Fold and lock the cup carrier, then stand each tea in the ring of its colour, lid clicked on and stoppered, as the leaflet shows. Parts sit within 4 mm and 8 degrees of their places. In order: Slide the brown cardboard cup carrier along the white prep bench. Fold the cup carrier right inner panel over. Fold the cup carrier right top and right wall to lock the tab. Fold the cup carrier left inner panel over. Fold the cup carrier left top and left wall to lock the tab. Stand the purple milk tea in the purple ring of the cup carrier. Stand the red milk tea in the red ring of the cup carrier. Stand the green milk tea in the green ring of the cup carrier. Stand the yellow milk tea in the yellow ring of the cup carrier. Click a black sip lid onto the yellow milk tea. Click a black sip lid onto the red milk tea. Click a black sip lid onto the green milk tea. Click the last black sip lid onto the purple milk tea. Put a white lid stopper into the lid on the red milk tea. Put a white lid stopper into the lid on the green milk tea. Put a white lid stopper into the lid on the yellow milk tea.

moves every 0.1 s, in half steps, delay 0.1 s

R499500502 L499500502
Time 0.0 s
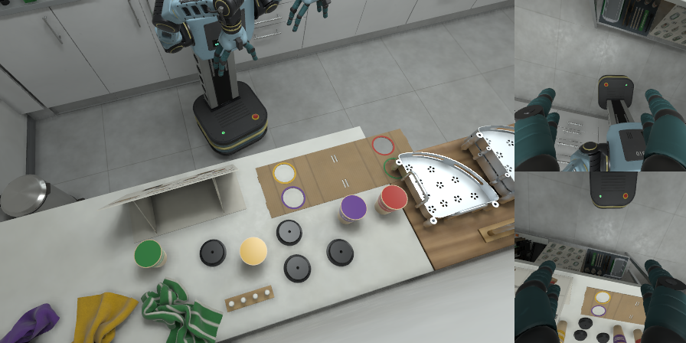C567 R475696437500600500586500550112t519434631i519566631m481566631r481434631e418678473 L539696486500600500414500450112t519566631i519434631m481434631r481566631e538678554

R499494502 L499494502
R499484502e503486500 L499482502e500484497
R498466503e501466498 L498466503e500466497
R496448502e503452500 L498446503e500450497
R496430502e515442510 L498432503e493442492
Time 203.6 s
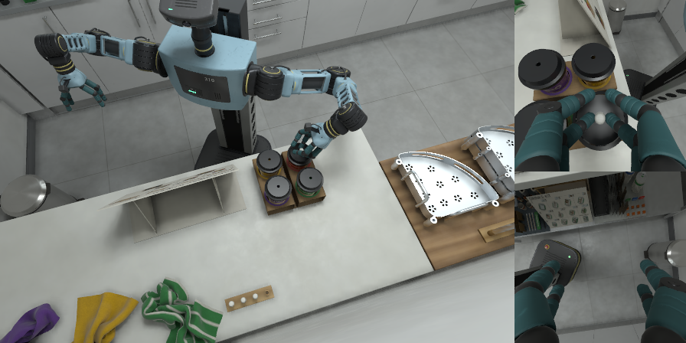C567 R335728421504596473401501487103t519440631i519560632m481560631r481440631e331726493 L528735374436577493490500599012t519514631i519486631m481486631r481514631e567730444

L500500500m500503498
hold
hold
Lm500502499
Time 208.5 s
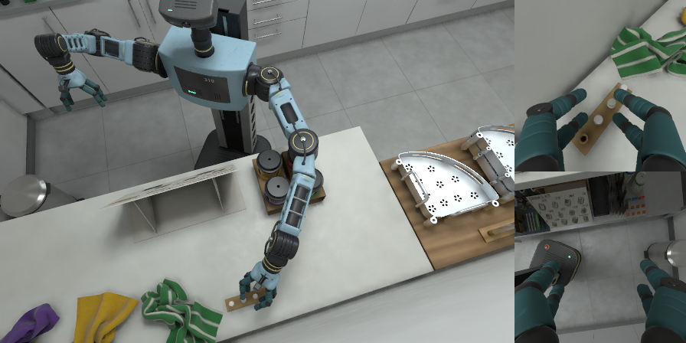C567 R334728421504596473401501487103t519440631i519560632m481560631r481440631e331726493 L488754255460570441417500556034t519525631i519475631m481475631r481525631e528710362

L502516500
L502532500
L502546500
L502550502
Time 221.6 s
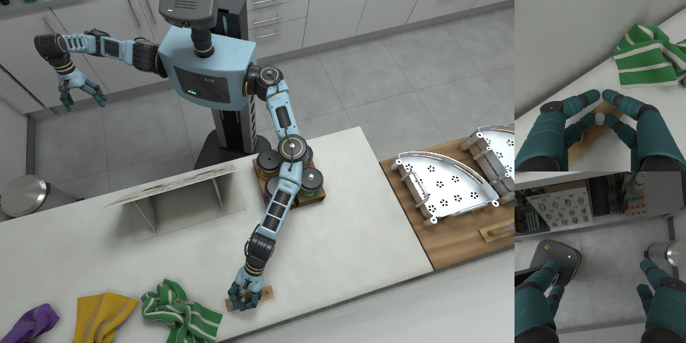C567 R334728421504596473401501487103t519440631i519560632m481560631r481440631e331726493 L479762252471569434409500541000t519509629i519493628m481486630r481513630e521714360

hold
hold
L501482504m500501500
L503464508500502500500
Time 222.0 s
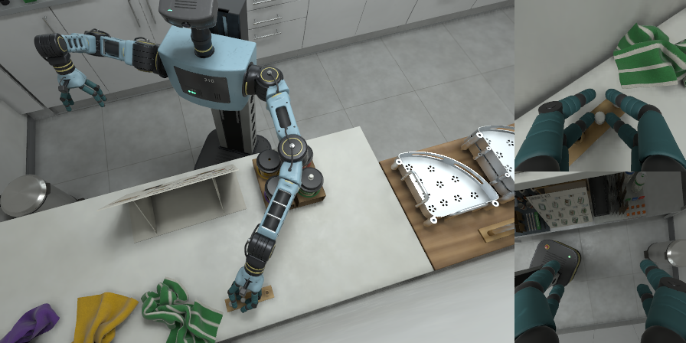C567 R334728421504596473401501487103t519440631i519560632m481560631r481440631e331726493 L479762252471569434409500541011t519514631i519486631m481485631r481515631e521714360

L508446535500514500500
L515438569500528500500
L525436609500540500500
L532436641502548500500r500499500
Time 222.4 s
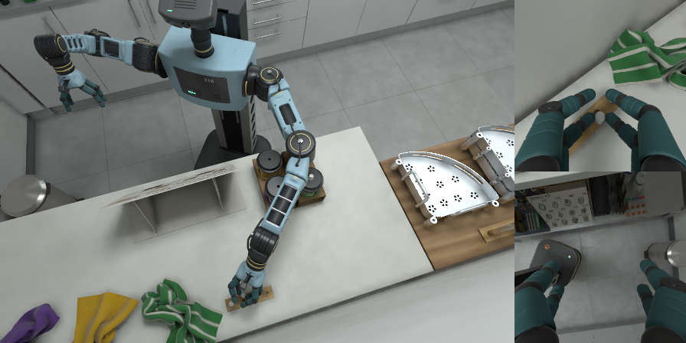C567 R334728421504596473401501486103t519440631i519560632m481560631r481440631e331726493 L480755257466570437412500548012t519514631i519486631m481485631r481515631e527711361

L537436660502550500500
L537438668502550500500
L539442670502548500500
L539444672502548500500
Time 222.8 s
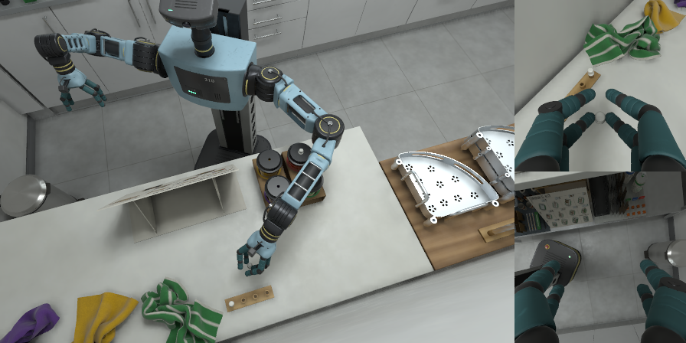C567 R335728421504596473401501486103t519440631i519560632m481560631r481440631e331726493 L485745280452570446426501567012t519514631i519486631m481485631r481515631e548709374

L539446672504548499500
L541448672504548499500
L541448672504550499500m500501499r500499499
L543450671502550502500
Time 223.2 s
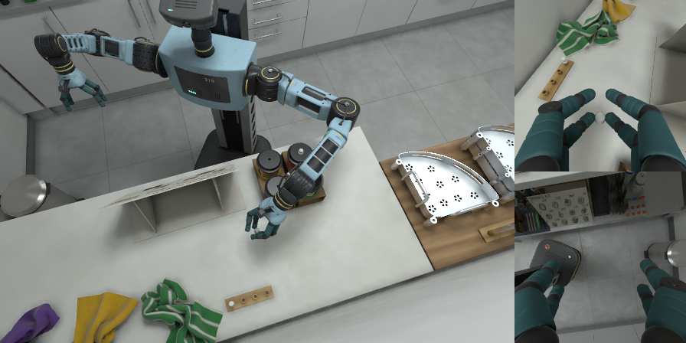C567 R335728421504596473401501486103t519440631i519560632m481560631r481440631e331726493 L491737306441570459444501583012t519514631i519486631m481485631r481515631e562710391

L543452671502550502500
Re500502500 L543454673502550502500m500502500e533524606
L545458673502550500500e522532600
L545464673504552499500
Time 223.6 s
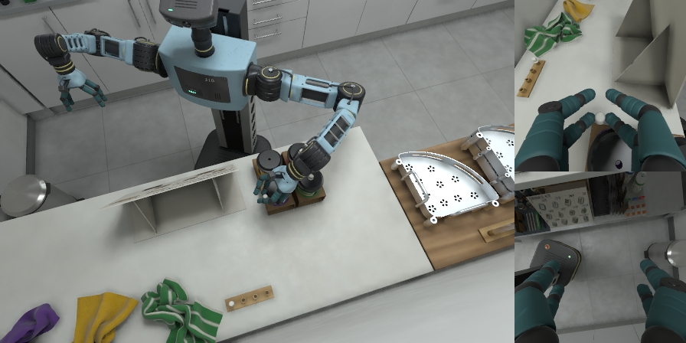C567 R335728421504596473401501486103t519440631i519560632m481560631r481440631e331726493 L497730332433570474466501594012t519514631i519486631m481486631r481515631e570712408

L545474669504554501500
L543486661504556501500
L537506632502550502500r500498500
L527522595502542502500m500501499
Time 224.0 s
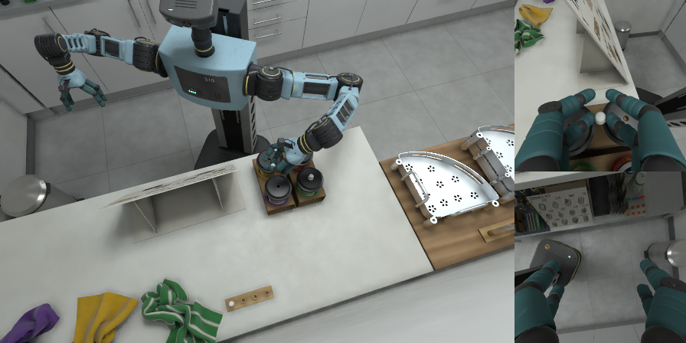C567 R335728421504596473401501486103t519440631i519560632m481560631r481440631e331726493 L504726358429570493491501600012t519514631i519486631m481486631r481515631e572718424

L517524556502528502500
hold
hold
L501502504502504500500
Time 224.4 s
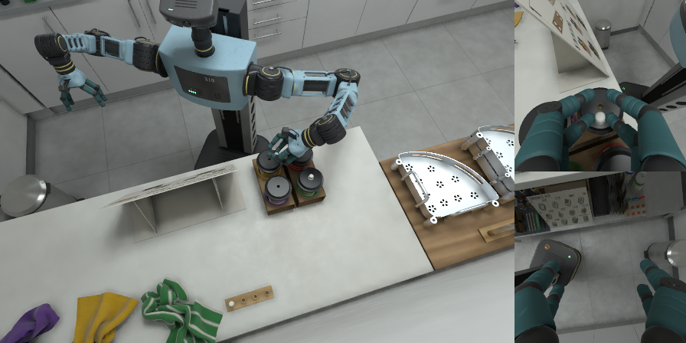C567 R335728421504596473401501487103t519440631i519560632m481560631r481440631e331726493 L507729367428569504506501600012t519514631i519486631m481486631r481514631e571720431

L500500502
hold
L498500502
L486502502
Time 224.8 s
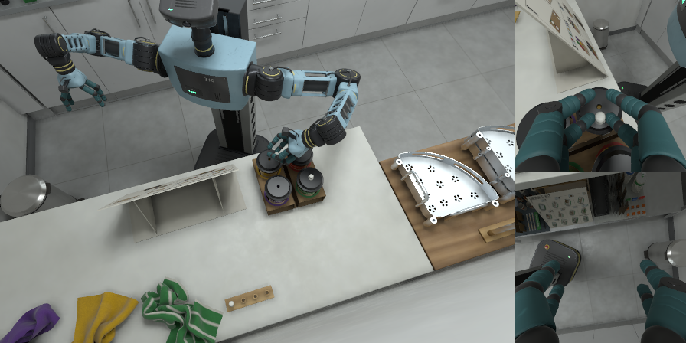C567 R335728421504596473401501487103t519440631i519560632m481560631r481440631e331726493 L507729367428569505507500600012t519514631i519486631m481486631r481514631e571720431

L474506502
L468508501m500502500
L470510501r500498499
L478512501
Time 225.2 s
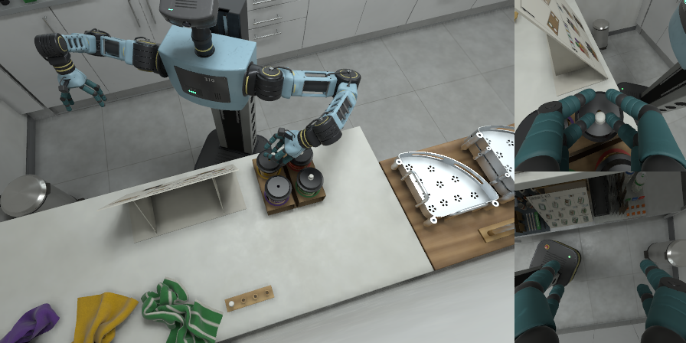C567 R335728421504596473401501487103t519440631i519560632m481560631r481440631e331726493 L503730368428569505507500600012t519514631i519486631m481486631r481514631e571719430

L488514502e497506496
L496514503
L500514502
L500518502
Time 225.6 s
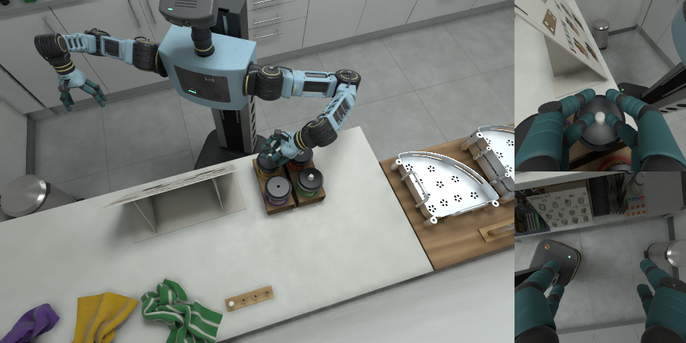C567 R335728421504596473401501487103t519440631i519560632m481560631r481440631e331726493 L501732368428569505507500600012t519514631i519486631m481486631r481514631e571720429

L500520500r500498500
L500516500
hold
hold
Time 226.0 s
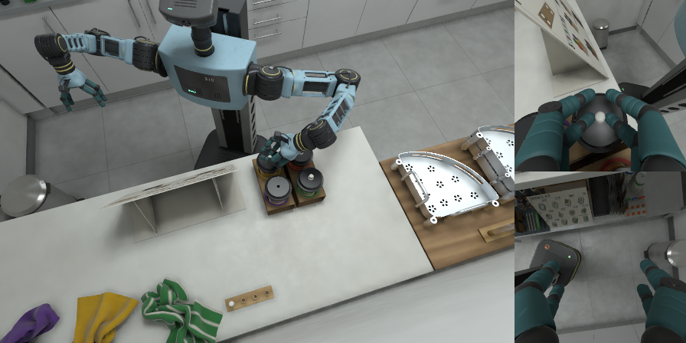C567 R335728421504596473401501487103t519440631i519560632m481560631r481440631e331726493 L501735368428569505507500600012t519514631i519486631m481486631r481514631e571720430

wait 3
Lm500502499
L500502500
Lm500503499
Lr500499499
hold
hold
Lt500511500i500489500m500490499r500511499
Lm500488499r500512499
Lm500486499r500512500
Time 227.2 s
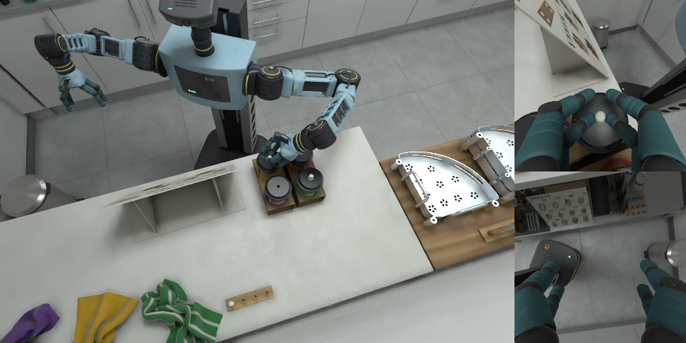C567 R334728421504596473401501487103t519440631i519560632m481560631r481440631e331726493 L501735367428569505507500600016t519516631i519484631m481485631r481516631e571720431

Lm500494500r500505500
Lm500498501r500501501
Lm500501501
hold
hold
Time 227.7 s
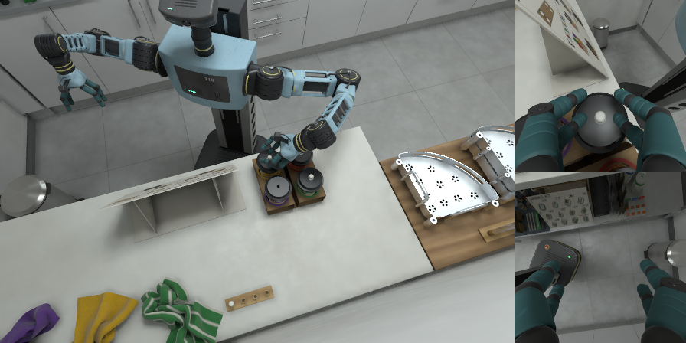C567 R335728421504596473401501486103t519440631i519560632m481560631r481440631e331726493 L501735367428569505507500600034t519525631i519475631m481474631r481526631e571720431

L500482502r500499500
L499464494500498500500m500501500
L496454464500488500500
L492456426500476500500
L486476385500466500500
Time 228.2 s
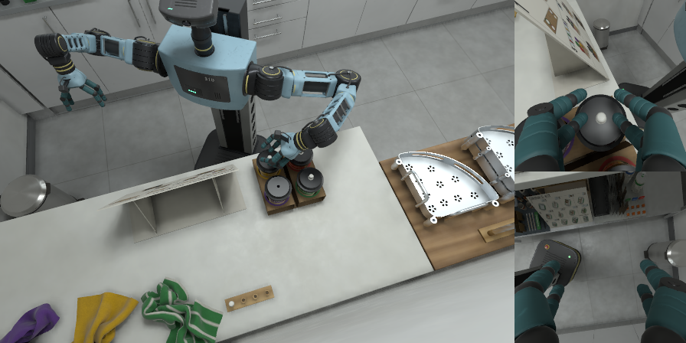C567 R335728421504596473401501487103t519440631i519560632m481560631r481440631e331726493 L501731366428570504506500600034t519525631i519475631m481475631r481525631e571719428

L479496353500462500500
L472514334498460502500
L469524327498460502500
L466530325496458503500
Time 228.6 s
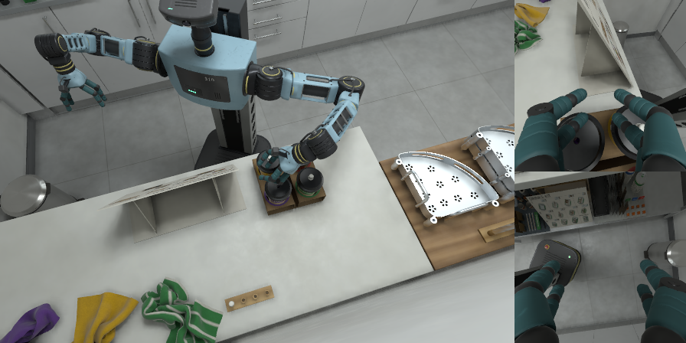C567 R335728421504596473401500487103t519440631i519560632m481560631r481440631e331726493 L498729346429570492488499599034t519525631i519475631m481475631r481525631e571714415

L463534326496456501500
L461534326496454501500
L457536329496454503500
L453536329494452503500
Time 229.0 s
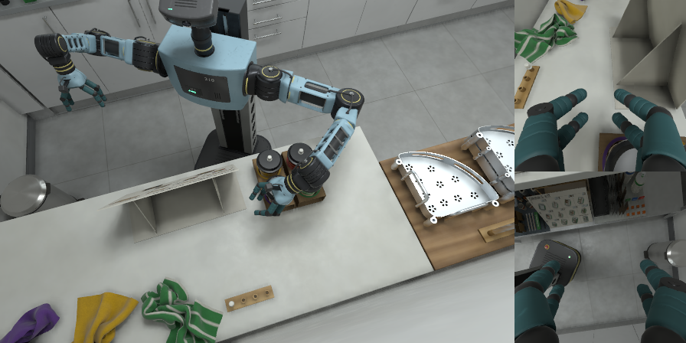C567 R335728421504596473401500487103t519440631i519560632m481560631r481440631e331726493 L493734319431569478468499595034t519525631i519475631m481475631r481525631e566710398

Re498500500 L451538330494450503500e430486400
L447536332492448503500
L445536332492446503500
L443536333490444504500
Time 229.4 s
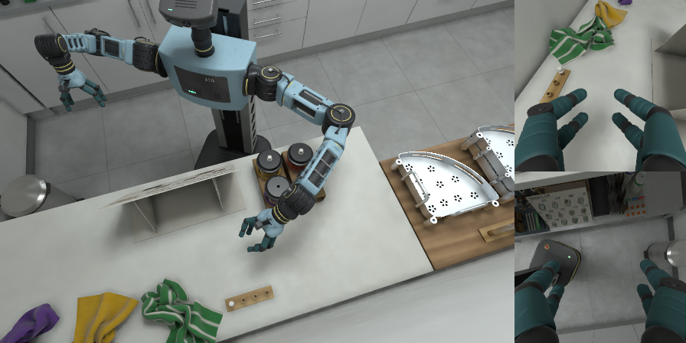C567 R335728421504596473401500487103t519440631i519560632m481560631r481440631e331726493 L485740293437568462446498584034t519525631i519475631m481475631r481525631e555708381

L440538335490440504500
L438544340490438504500
L438548352490436504500
L447548383490444504500
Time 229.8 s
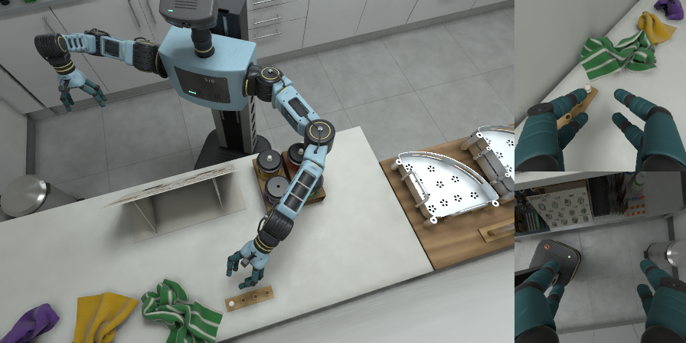C567 R335728421504596473401500487103t519440631i519560632m481560631r481440631e331726493 L477746267450566443424499565034t519525631i519475631m481475631r481525631e538707367

L461544419490454502500
L479530455492470501500
hold
hold
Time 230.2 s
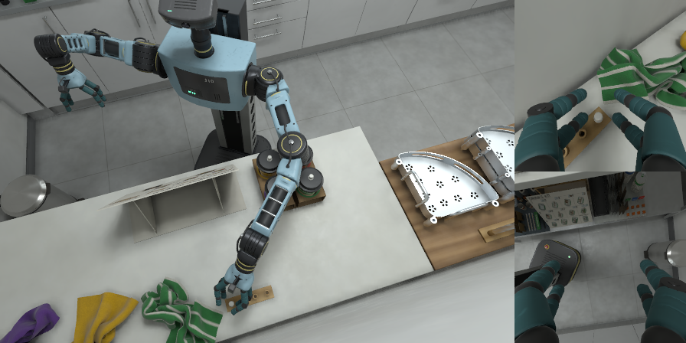C567 R334728421504596473401501487103t519440631i519560632m481560631r481440631e331726493 L469753251465563431410499544034t519525631i519475631m481475631r481525631e520710359

L502502498496496499500
L502500500
hold
hold
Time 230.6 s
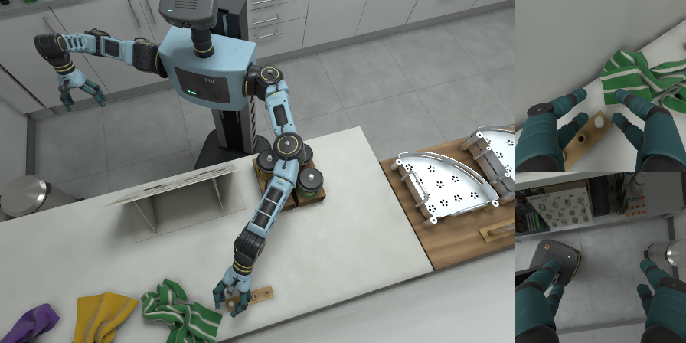C567 R334728421504596473401501487103t519440631i519560632m481560631r481440631e331726493 L469754250468562428409500541034t519525631i519475631m481475631r481525631e518710359

hold
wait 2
L501498504
hold
L503496504
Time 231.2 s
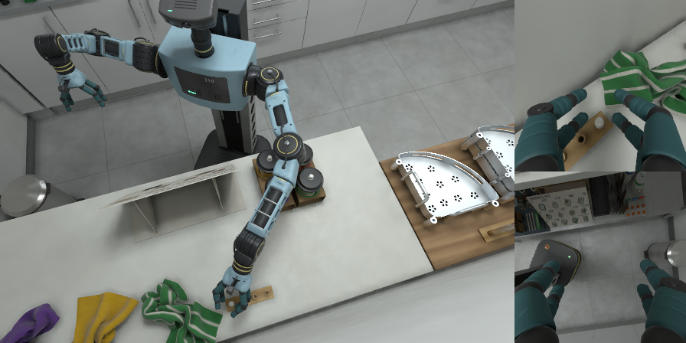C567 R334728421504596473401501487103t519440631i519560632m481560631r481440631e331726493 L469754250468561428409501541034t519525631i519475631m481475631r481525631e518710359

hold
L503498504
hold
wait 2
L500514502
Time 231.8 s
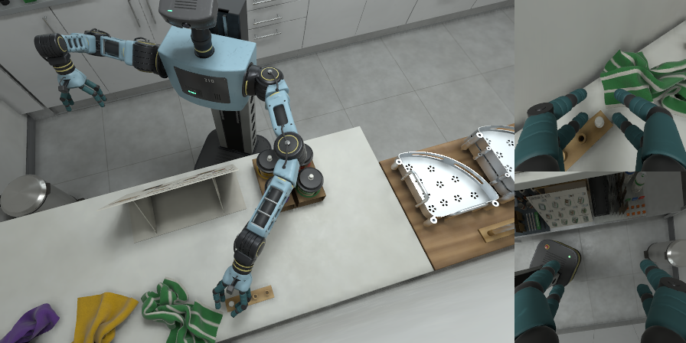C567 R334728421504596473401501486103t519440631i519560632m481560631r481440631e331726493 L469753250468561428409500541034t519525631i519475631m481475631r481525631e518709359

L500532502
L500546502
L502552502
L502538502
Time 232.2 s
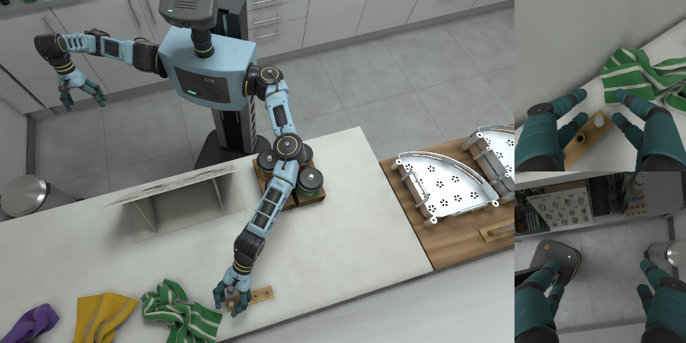C567 R334728421504596473401501487103t519440631i519560632m481560631r481440631e331726493 L469757250468561428409500541034t519525631i519475631m481475631r481525631e518711359

hold
hold
Lt500494500i500506500m500506500r500494500
Lt500497500i500503500m500502500r500498500
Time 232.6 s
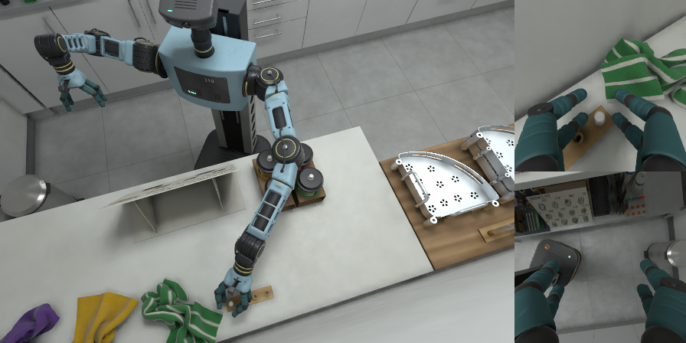C567 R334728421504596473401501486103t519440631i519560632m481560631r481440631e331726493 L469762250468561428409500541034t519525631i519475631m481475631r481525631e517714359

Lt500496499i500508498m500507498r500492498
Lt500495500i500505500m500505500r500495500
Li500505500
Li500503501m500503501r500497501
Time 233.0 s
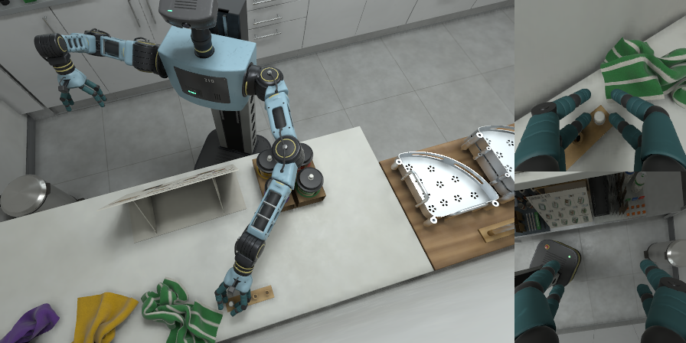C567 R334728421504596473401501487103t519440631i519560632m481560631r481440631e331726493 L469762250468561428409501541023t519520630i519481630m481481630r481519630e517714359

Lt500498500i500501500r500499500
Lt500497499i500505498m500505498r500494498
Lt500497500i500502500m500502500r500498500
Lt500498500i500505499m500504499r500495499
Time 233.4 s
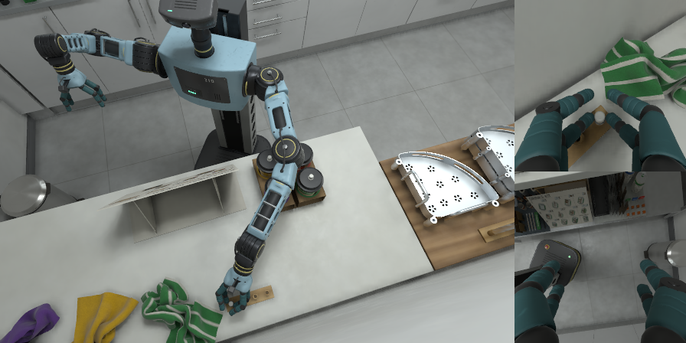C567 R334728421504596473401501486103t519440631i519560632m481560631r481440631e331726493 L469762250468561428409501541014t519515630i519485630m481485630r481515630e517714359

Lt500496498i500508497m500508497r500492497
Lt500494497i500511495m500512495r500488495
Lt500500501i500497502m500500501r500501501
Li500494503
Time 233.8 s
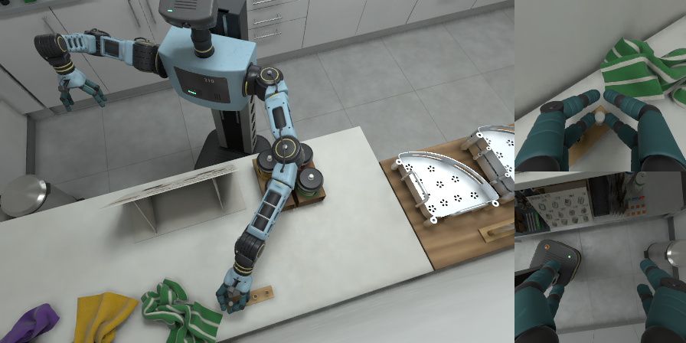C567 R334728421504596473401501486103t519440631i519560632m481560631r481440631e331726493 L469762250468561428409501541001t519510629i519493627m481487630r481513630e517714359

hold
hold
hold
L500482502e498486498
L503464508500502502500
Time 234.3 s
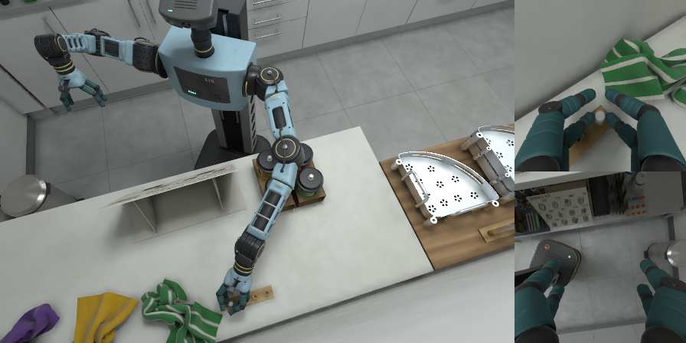C567 R334728421504596473401501487103t519440631i519560632m481560631r481440631e331726493 L469762250468561428409501541011t519514631i519487631m481485632r481515631e517714359

L515444530500514502500
L530436562500526500500
L550432597500538500500
L562434626500544500500
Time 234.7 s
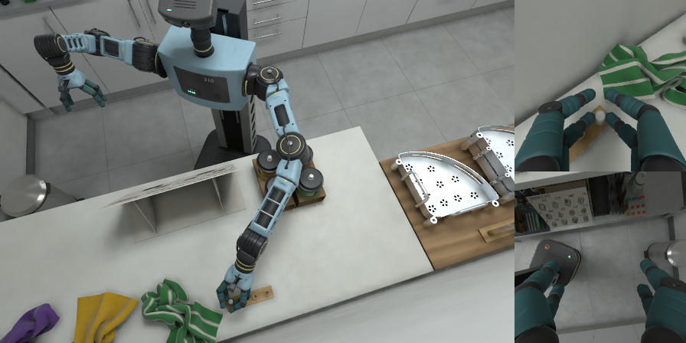C567 R334728421504596473401501487103t519440631i519560632m481560631r481440631e332726493 L471756253464561430411500545011t519514631i519486631m481485632r481515631e523709360

L571436643500546502500
L574440652500546502500
L575442654500544502500
L575446656500542500500
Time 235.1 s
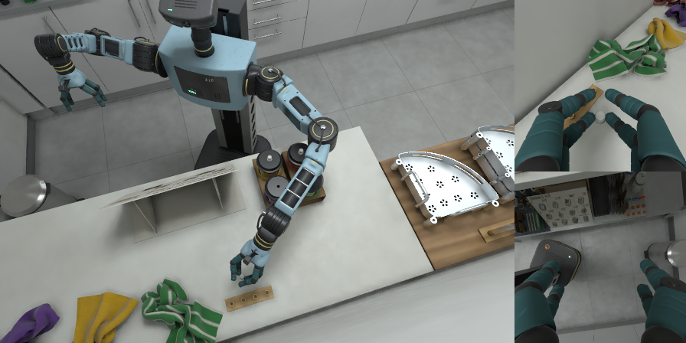C567 R335728421504596473401501486103t519440631i519560632m481560631r481440631e332726493 L480746272450561439423500563011t519514631i519486631m481485632r481515631e546707372

L575448656500542500500
L577452658502540500500
L577454656502540500500
L577456658502538500500
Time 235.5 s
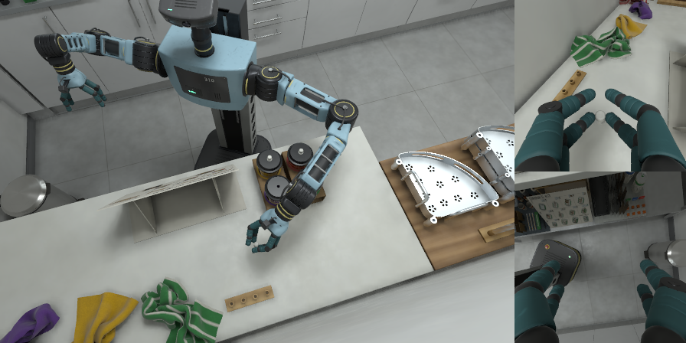C567 R335728421504596473401501486103t519440631i519560632m481560631r481440631e331726493 L492738296439561450437501578011t519514631i519486631m481485632r481515631e562710391

Re500498500 L577456656502538500500e543530621
L577458656502536500500
L577464654502536500500
L574472648504536499500
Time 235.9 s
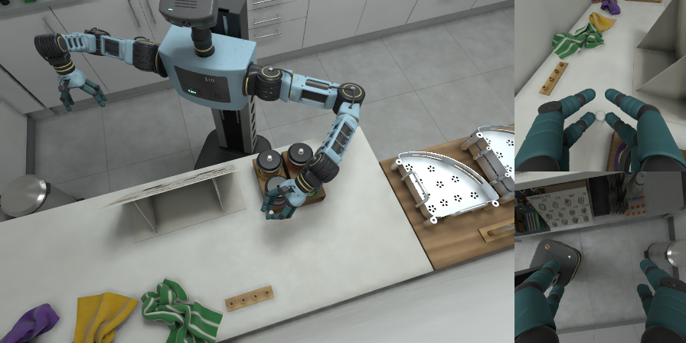C567 R335728421504596473401501486103t519440631i519560632m481560631r481440631e331725493 L503732319431561461452501588011t519514631i519486631m481485632r481515631e570713410

L562484624502534500500
L547494594502530500500
L529500558502522500500
hold
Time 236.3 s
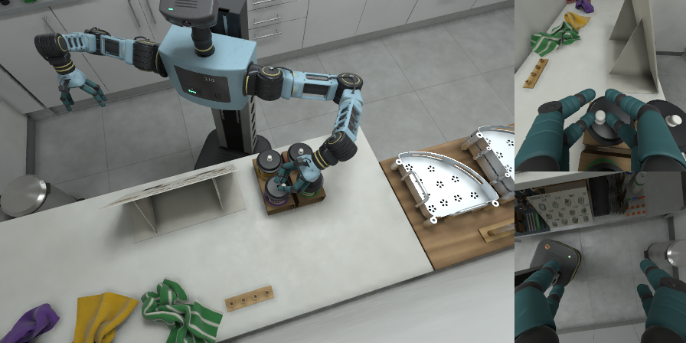C567 R335728421504596473401501486103t519440631i519560632m481560631r481440631e331725493 L513728340426561473467501594011t519514631i519486631m481485632r481515631e572718425

hold
hold
hold
L500500502
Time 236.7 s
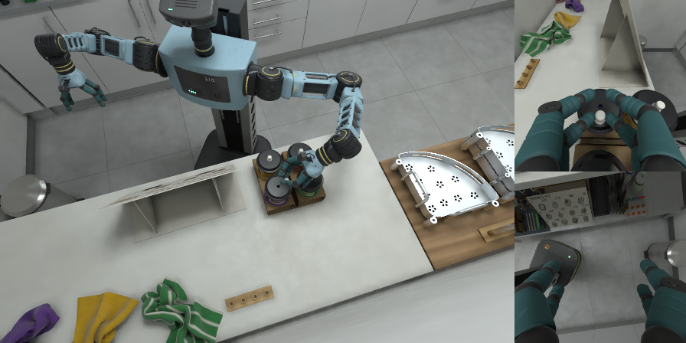C567 R335728421504596473401501487103t519440631i519560632m481560631r481440631e331725493 L515729343424562478473500596011t519514631i519486631m481485632r481515631e572719426

hold
hold
L500500500
L498502500
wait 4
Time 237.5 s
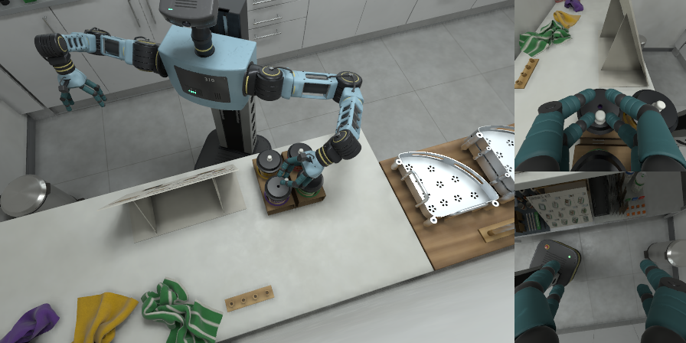C567 R335728421504596473401501487103t519440631i519560632m481560631r481440631e331725493 L515729343424562478473500596011t519514631i519486631m481485632r481515631e572719426

L490500498
L479504495
L468506491
L464508489
L470508492
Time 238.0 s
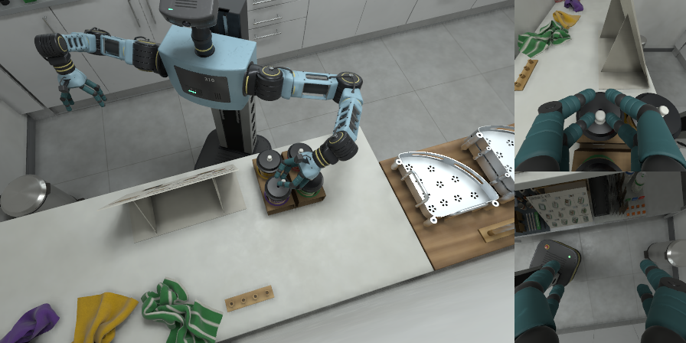C567 R335728421504596473401501487103t519440631i519560632m481560631r481440631e331725493 L512730342424562478473500596011t519514631i519486631m481485632r481515631e572718425

L479510497
L490510500
L496510501
L500512500
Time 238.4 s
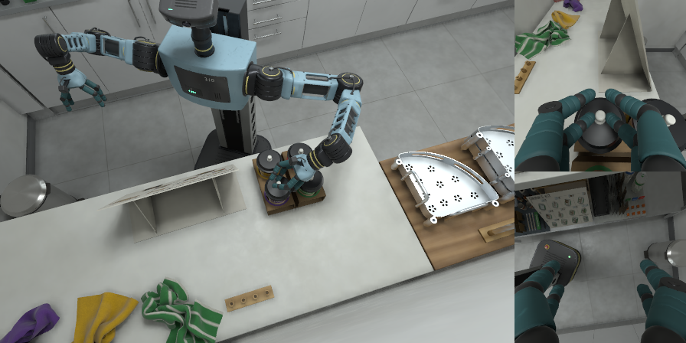C567 R335728421504596473401501487103t519440631i519560632m481560631r481440631e331725493 L509731341424562478473500596011t519514631i519486631m481485632r481515631e572718423

L500514502
L500516502
L500518502e498510502
Re499504496 Le500508502
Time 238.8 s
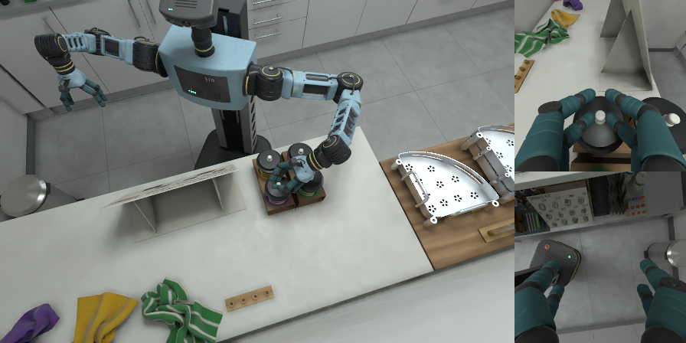C567 R335728421504596473401501487103t519440631i519560632m481560631r481440631e331725493 L509733341424562478473500596011t519514631i519486631m481485632r481515631e572718424

hold
hold
hold
hold
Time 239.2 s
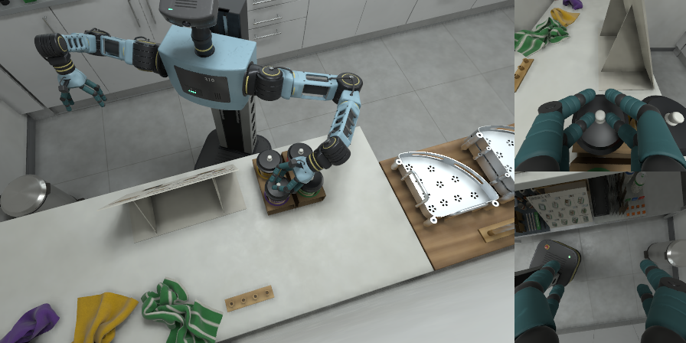C567 R335728421504596473401501487103t519440631i519560632m481560631r481440631e331726493 L509735341424562478473500596011t519514631i519486631m481485632r481515631e572719424

Lt500506500i500495500m500495500r500505500
Lt500511500i500489500m500487499r500510500
Lm500489499
Lm500493500
L500500502m500498500
